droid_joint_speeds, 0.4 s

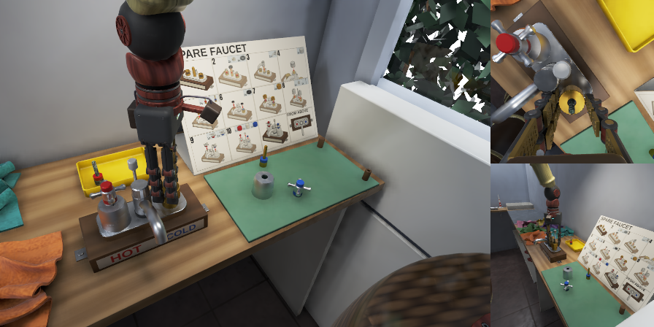R joints -33 21 40 91 0 27 -43, 478 288 965, 0 0 -100, 97 -24 0, 41. Torso joints 380. Camera 57 256 1350, 76 -20 -62, -19 -98 9

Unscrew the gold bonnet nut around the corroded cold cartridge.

[-0.01, 0.01, 0.00, -0.01, -0.01, 0.00, -1.45, 0.76, 0.000]
